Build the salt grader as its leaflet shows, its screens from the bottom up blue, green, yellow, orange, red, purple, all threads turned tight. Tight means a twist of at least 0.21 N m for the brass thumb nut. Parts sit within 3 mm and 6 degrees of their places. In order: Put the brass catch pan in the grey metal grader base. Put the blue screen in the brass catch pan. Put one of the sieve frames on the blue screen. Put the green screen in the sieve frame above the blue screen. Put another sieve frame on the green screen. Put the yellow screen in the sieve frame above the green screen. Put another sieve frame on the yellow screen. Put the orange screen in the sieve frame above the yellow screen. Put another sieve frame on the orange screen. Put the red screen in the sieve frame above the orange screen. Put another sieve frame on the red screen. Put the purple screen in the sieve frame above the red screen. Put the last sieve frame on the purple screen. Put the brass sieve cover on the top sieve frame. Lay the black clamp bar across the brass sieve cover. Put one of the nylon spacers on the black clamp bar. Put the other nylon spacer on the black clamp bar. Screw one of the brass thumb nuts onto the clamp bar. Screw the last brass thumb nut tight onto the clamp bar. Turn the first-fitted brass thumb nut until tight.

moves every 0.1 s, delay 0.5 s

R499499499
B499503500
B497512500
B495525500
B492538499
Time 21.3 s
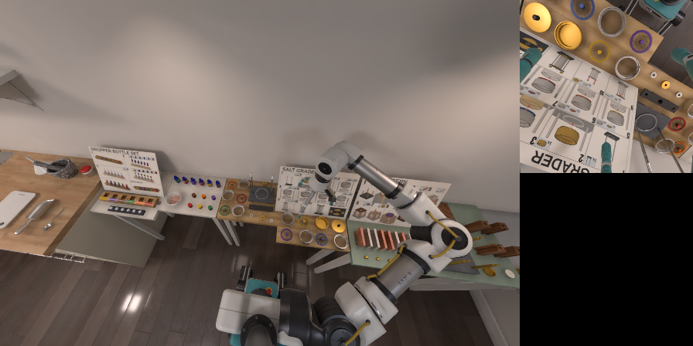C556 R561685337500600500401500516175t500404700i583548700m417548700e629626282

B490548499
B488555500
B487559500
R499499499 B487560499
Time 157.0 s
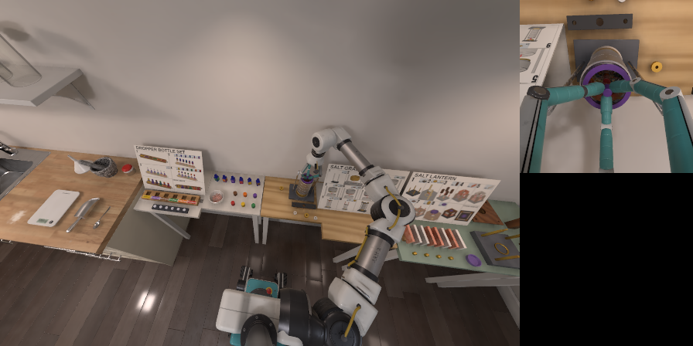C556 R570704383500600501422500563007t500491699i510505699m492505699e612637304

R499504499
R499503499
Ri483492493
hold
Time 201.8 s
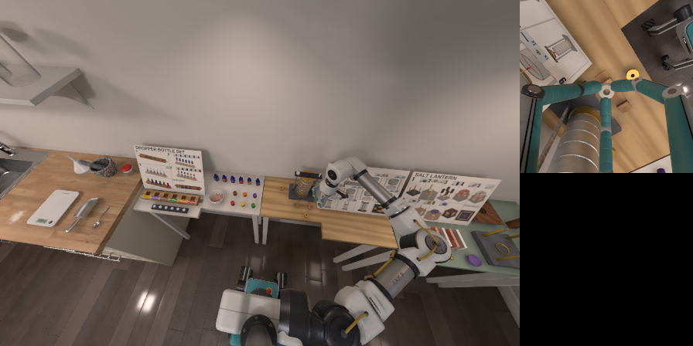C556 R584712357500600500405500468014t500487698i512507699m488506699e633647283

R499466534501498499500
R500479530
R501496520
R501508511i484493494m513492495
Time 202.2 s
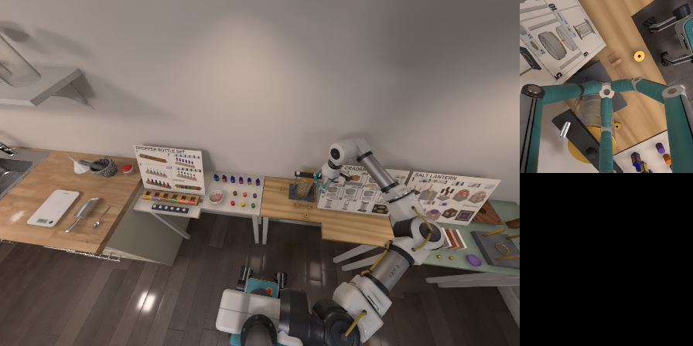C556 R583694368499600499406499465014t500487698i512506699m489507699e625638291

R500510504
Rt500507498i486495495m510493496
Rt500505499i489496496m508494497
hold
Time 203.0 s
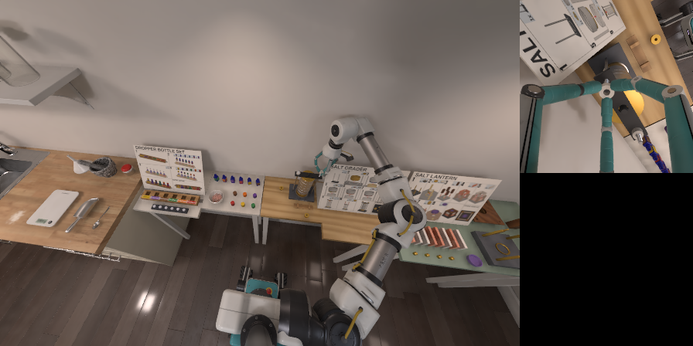C556 R584688381500600500407500464014t500486698i512506699m489507699e616635299

R499505499m511495496
R499505499t500507498
R499505499m512495496
R499505499t500508497i487493495
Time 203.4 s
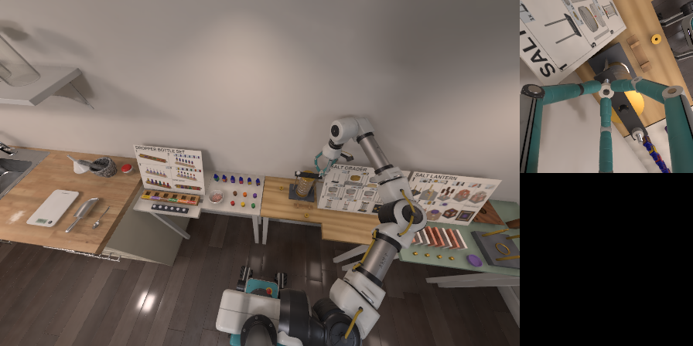C556 R584688381500600500407500464015t500486698i512506699m488506699e616635299

R499505499m512494495
R499505499i486493495
R498505499m513493495
R498505499
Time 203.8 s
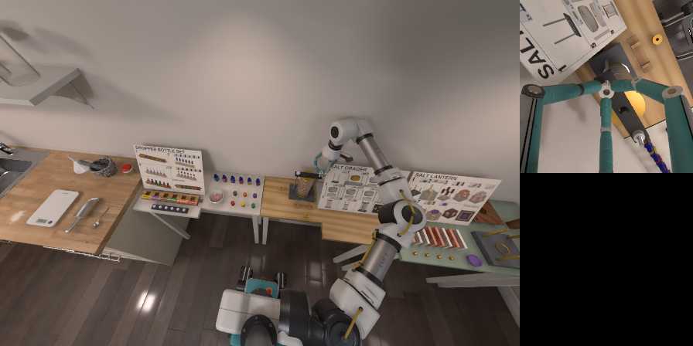C556 R584690381500600500407500464014t500486698i512506699m488506699e616636299

R498505499t500508498i485492494
R499504499m514493495
R499504498
R499504498t500509497
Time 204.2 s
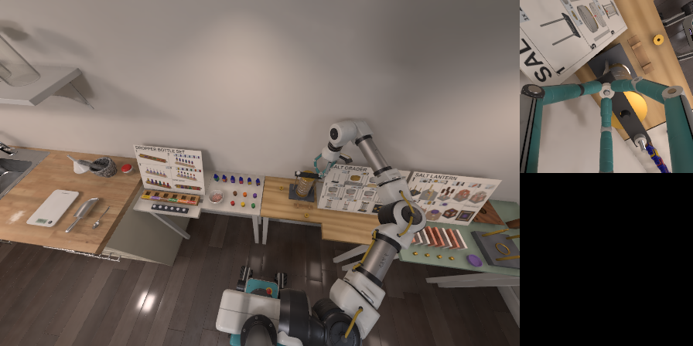C556 R584692381500600500407500464014t500487698i512506699m488507699e617637299

R498503499
hold
hold
hold
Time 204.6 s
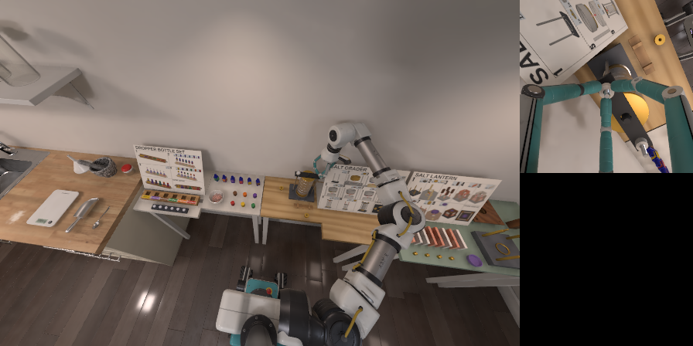C556 R584695381500600500407500464014t500486698i512506699m488506699e617638299

Rt500506498i488493495m511495496
Rt500502500i496498499m504498499
Rt500499500i501500500m499500500
Rt500499500i501501500m499501500
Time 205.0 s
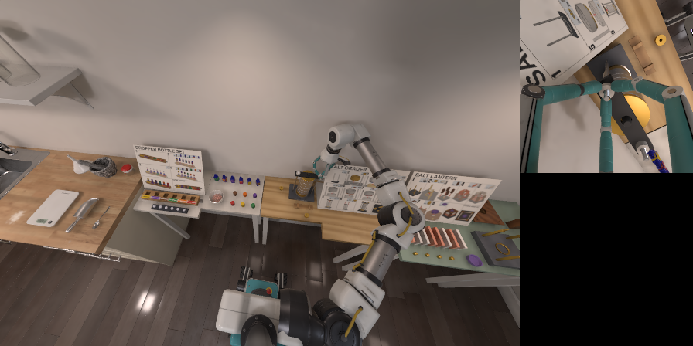C556 R584696381500600500407500464014t500487698i512506699m488506699e617638299

Rt500499500i502501500m499501500
Rt500498500m499501500
Ri501501500
Rt500500499i501501500
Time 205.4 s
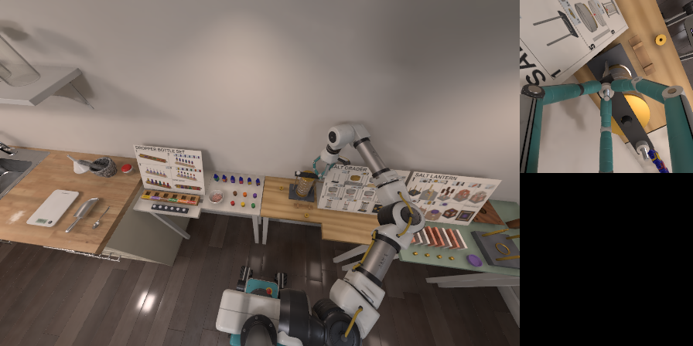C556 R584696381500600500407500464016t500485699i513507699m487507699e617638299

R499497499t500499500i502501500m498501500
R499487498t500492500i508505500m492505500
R499476498500499500500t500491501
R498470495500496500500
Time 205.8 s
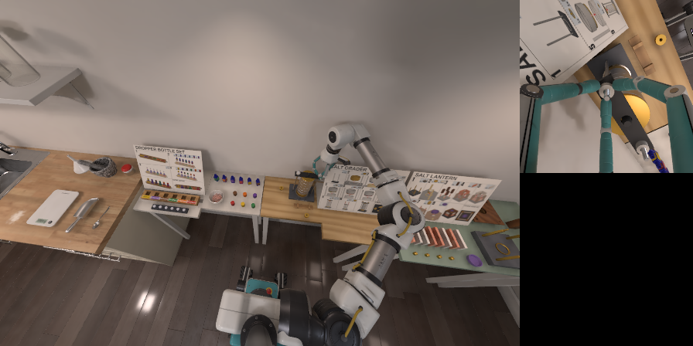C556 R584696381500600500407500464020t500483699i515508699m486508699e617638299

R498473490500491500500
R499486479500480500500m499501500
R499500469500468500500t500499500
R497515462500457500500
R494524461499451500500
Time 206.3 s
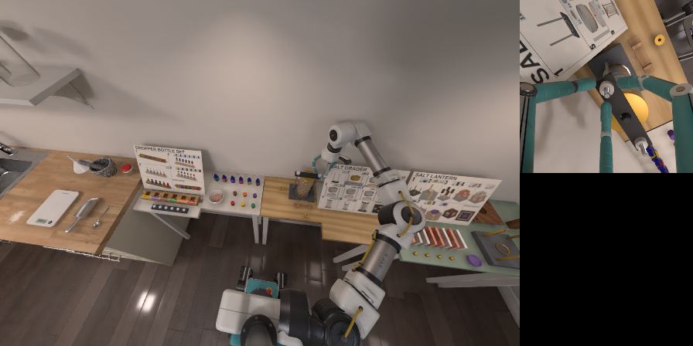C556 R584691380500600500407500463037t500475699i522512699m479512699e616636299

R491531463499449500500
R490535467499449500500
R489537470500448500500e516518483
R488538474500448500500e513517486
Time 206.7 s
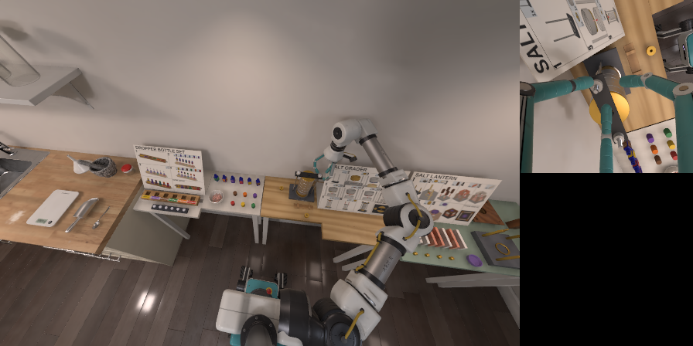C556 R584687373500600500422500438039t500474699i523513699m477513699e623636293

R486540476499448500500e511516487
R486542478499448500500
R486543480499448500500
R486545480500449500500
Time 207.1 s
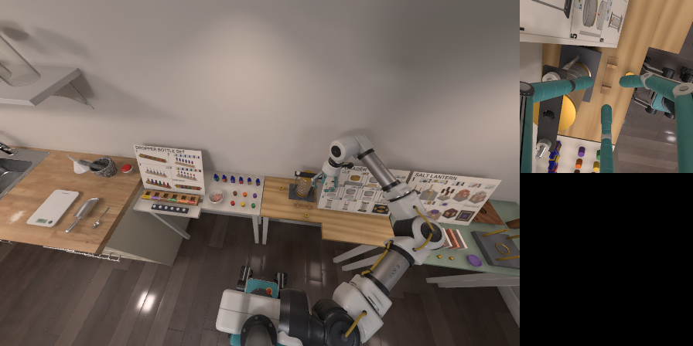C556 R581701359500600500483500401040t500474699i523513699m477513699e630644286

R486548481500451501500
R488549483500456501500
R492544488500469500500
R495534493500483500500
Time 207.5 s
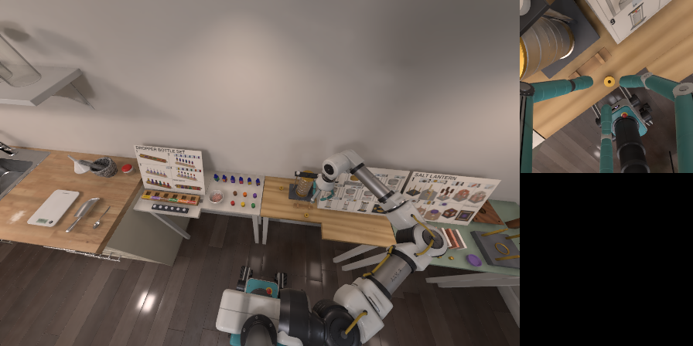C556 R577715352501600500540500408040t500474699i523513699m477513699e633650283

R497519497
hold
hold
R499499499
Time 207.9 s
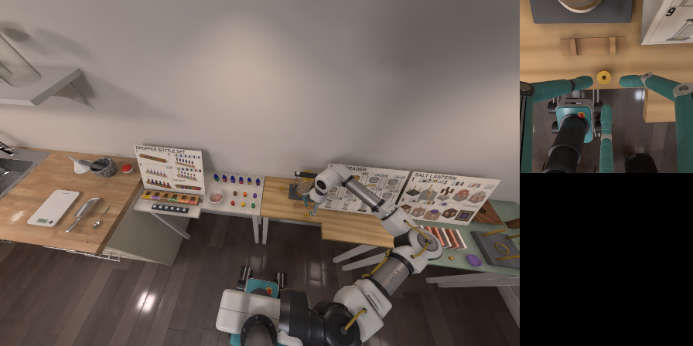C556 R573735345500600500587500450040t500474699i523513699m477513699e634658282

hold
R499500499
R500507499
R500514499
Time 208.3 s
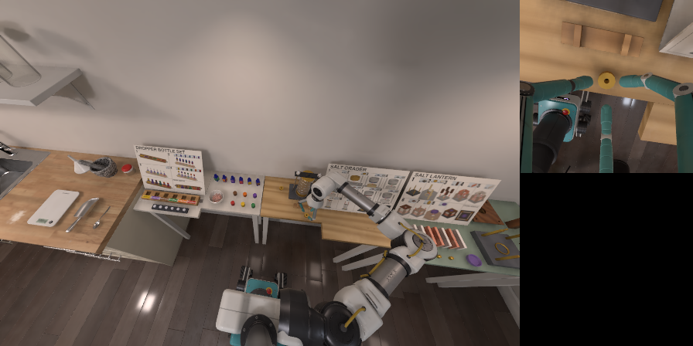C556 R572740345500600500589500455040t500474699i523513699m477513699e634660282

R500520500
R499520500t500502500i498499500m502499500
R499517500t500507500i493496500m507496500e500503500
R499513499t500501500i498499500m502499500e501504498
R499507499t500508498i490494497m510494497e501503498
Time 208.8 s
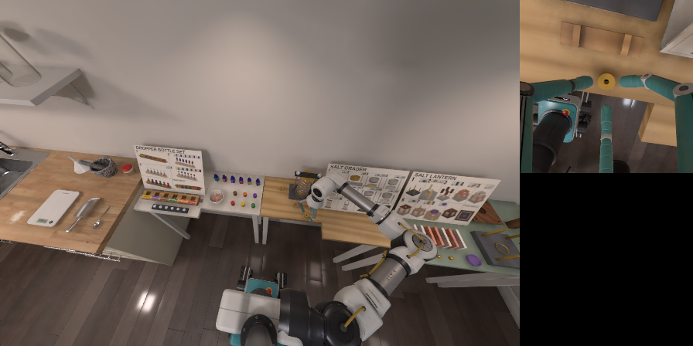C556 R573742345500600500589500455040t500474699i523513699m477513699e634661281

Rt500503500i497499500m503498500e501502498
Ri498499501
Rt500503499i495497499m505498499
Rt500511496i485491494m515492494
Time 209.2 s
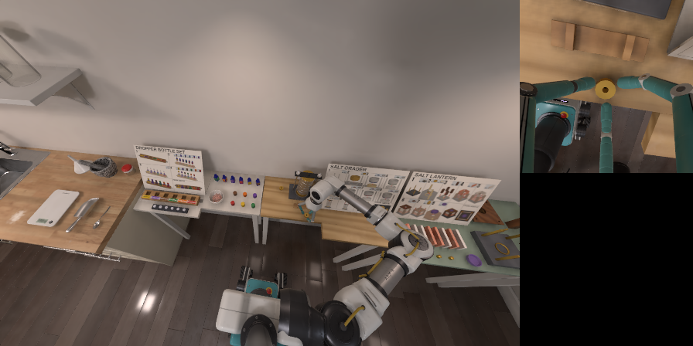C556 R573749345500600500589500455030t500478699i518510699m482511699e634663282

Rt500518493i476486489m524487489
Rm523487490
R498490499500498500500m522488491
R497475499500494500500t500515495
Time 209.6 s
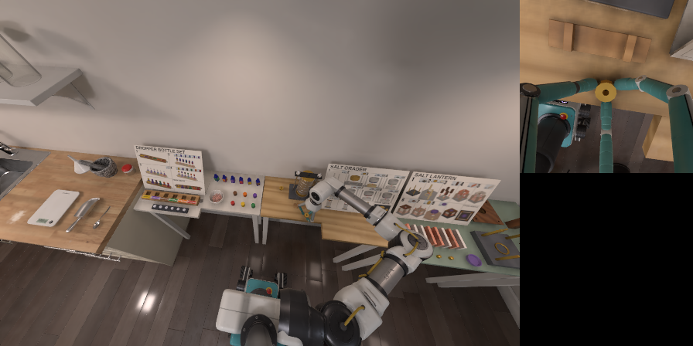C556 R573750345500600500589500455023t500481699i515509699m485509699e634663282

R493458501500484500500
R489447504500470500500i477485489
R484441509500458500500
R483440514500452499500
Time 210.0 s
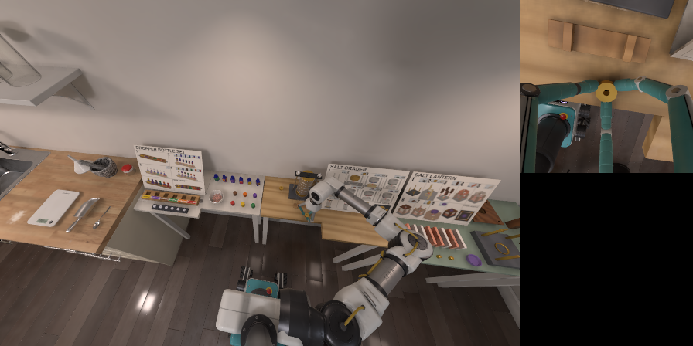C556 R573750344500600500589500455021t500483697i515509698m486508698e634663282

R482441519500449499500
R483443523500448500500e482477522
R483446527500447500500e479476524
R485448532500447500500m523489491e476477524
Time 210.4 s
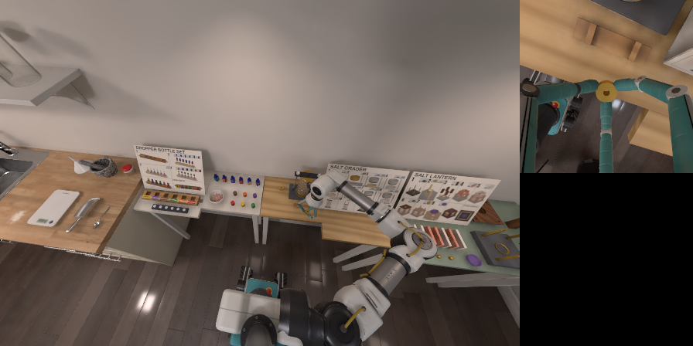C556 R570733346500600500599500486021t500483697i515509698m486508698e633657284

R486450536500447499500
R487450539500447500500
R487454540500447500500
R488457543500447500500
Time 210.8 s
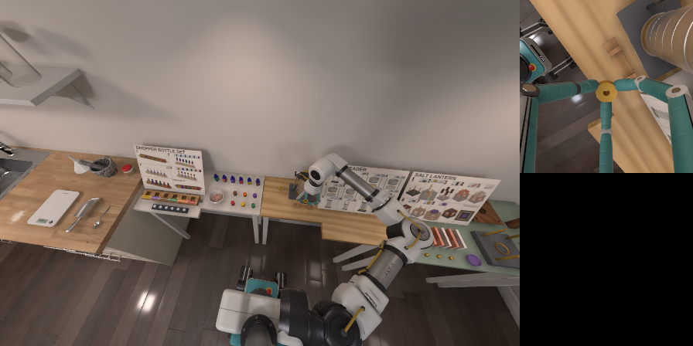C556 R563709356500600500582500557021t500483697i515509698m486508698e626647292

R489465542501451499500
R490475537501458499500
R493489528501468499500
R496503518501480500500t500515496i475486489m522490491
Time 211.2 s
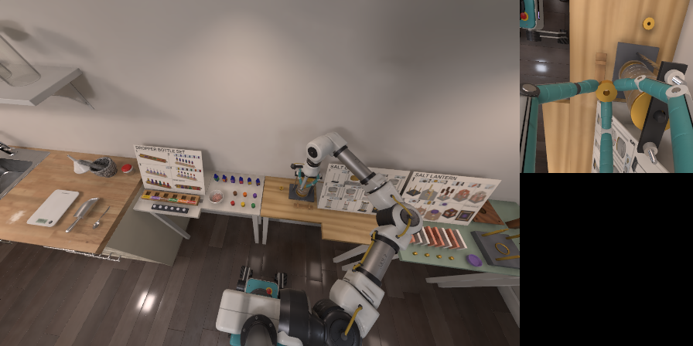C556 R559694369499600499537501593021t500483697i515508698m486508698e615640302

R498510509501489500500
hold
hold
hold
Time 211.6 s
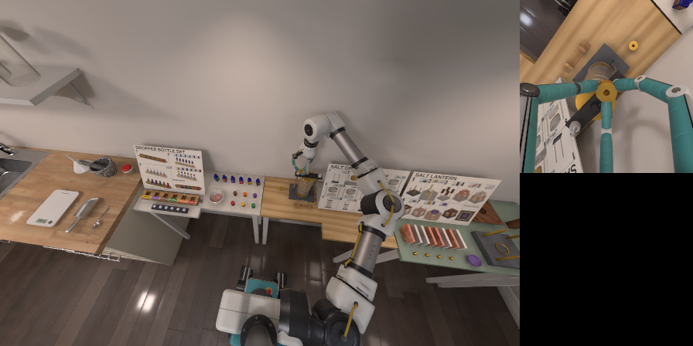C556 R556685383500600499480501598021t500483697i515508698m486508698e602635310

R498499498
R498501498
R498503498
R498504499
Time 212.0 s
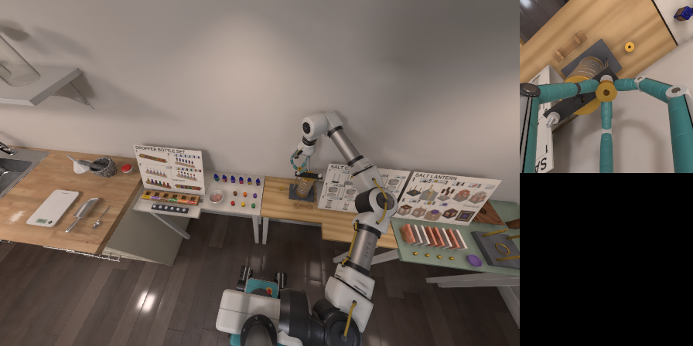C556 R556687385500600500474500597021t500482698i515508698m486508698e601636311

R499504499
R499504499
R498505499
R498505499
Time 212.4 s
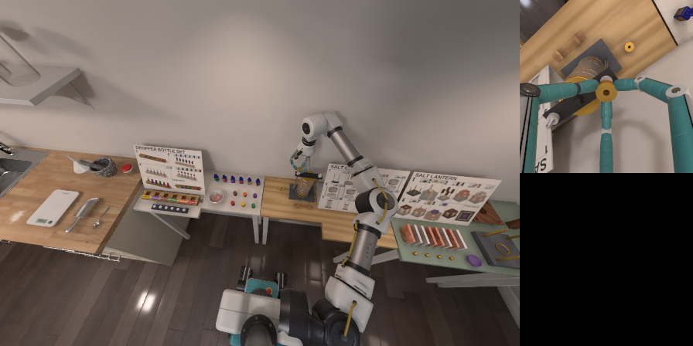C556 R556688385500600500474500597021t500482698i515508698m486508698e601637311

R498505499
R498505498
R498504498
R498502498
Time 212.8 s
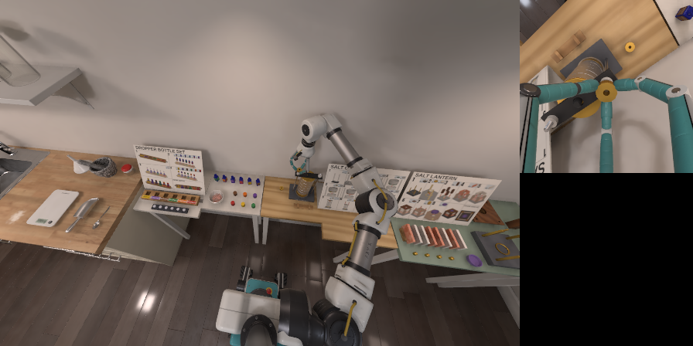C556 R556690385500600500474500597021t500482698i514509698m486508698e601638311

R498498499m524490491
hold
hold
hold
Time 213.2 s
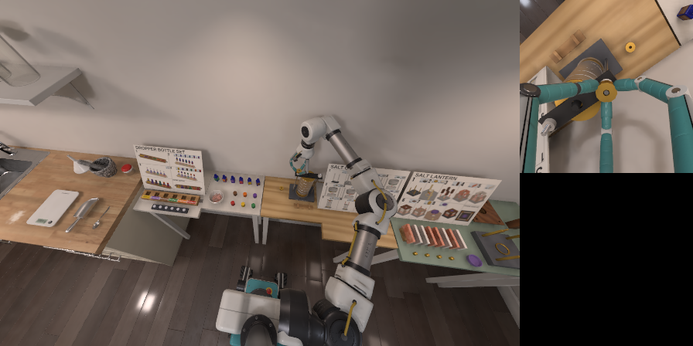C556 R556692385500600500474500597021t500483698i514509698m486508698e602639311

hold
hold
R498499498500503500500
R498499498500523500500
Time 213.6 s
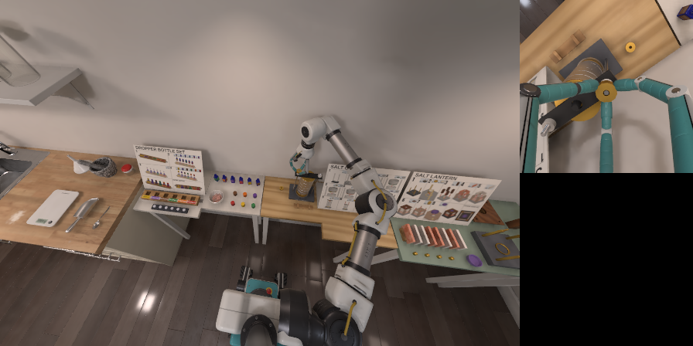C556 R556692385500600500474500597021t500482698i514509698m486508698e601639311

R498499498500546500500
R498499499500563500500
R498499499500570500500
R498499499500572500500
R498499499500571500500
R498499499500571499500
R498499499501571499500
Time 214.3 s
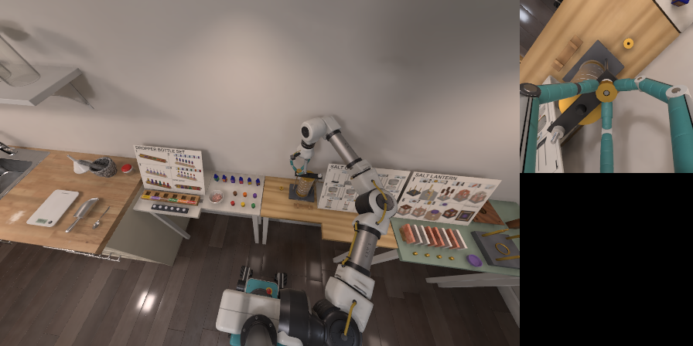C556 R556692385500600500520500598021t500483698i515509698m486509698e601639311

R498499499501571500500
R498499499501571500500
R498499500500571500500t500513495i475486488
R498499500500571500500e498497501
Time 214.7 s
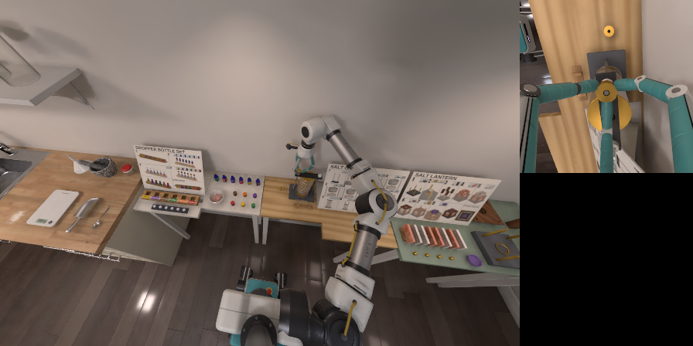C556 R556692385500600500584500555021t500483698i515509698m486509698e601638311

R499499500500571500500
R499499499501571500500
R499499499501571500500
R499499499501571500500
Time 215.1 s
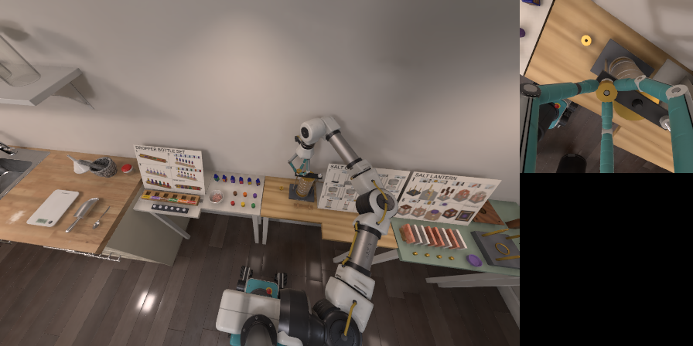C556 R556692385500600500595500469021t500483698i515508698m487509698e601638311

R499499499500571500500
R499499499500571500500
R499499499500571500500t501514496i473487488
R499499499501571500500
